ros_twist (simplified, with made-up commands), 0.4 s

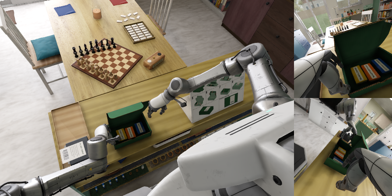R 514 -147 858, 1 0 -100, 12 99 0, 32, tips 13 17 134, 16 84 136, 7 47 78, -11 44 70. L 505 119 828, 0 -34 -94, -100 -3 2, 38, tips 13 -14 134, 16 -89 135, 7 -47 81, -11 -44 71. Base. Camera 73 176 1779, 50 -29 -82, -43 -90 6

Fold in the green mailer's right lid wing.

right_twist: {linear: {x: 0.114, y: -0.113, z: 0.050}, angular: {x: -0.07, y: 0.02, z: -0.23}}
right_gripper: {position: 0.051}
right_thumb: {thumb_x: -0.003, thumb_y: -0.020, thumb_z: -0.001}
right_index: {index_x: 0.000, index_y: 0.023, index_z: 0.000}
right_middle: {middle_x: 0.000, middle_y: 0.000, middle_z: 0.000}
right_ring: {ring_x: 0.000, ring_y: 0.000, ring_z: 0.000}
left_twist: {linear: {x: 0.000, y: -0.001, z: 0.000}, angular: {x: 0.00, y: 0.00, z: 0.00}}
left_gripper: {position: 0.023}
left_thumb: {thumb_x: 0.000, thumb_y: -0.013, thumb_z: -0.001}
left_index: {index_x: 0.002, index_y: 0.048, index_z: 0.000}
left_middle: {middle_x: 0.000, middle_y: 0.000, middle_z: -0.010}
left_ring: {ring_x: 0.000, ring_y: 0.000, ring_z: -0.006}
cmd_vel: {linear: {x: 0.000, y: 0.000}, angular: {z: 0.000}}
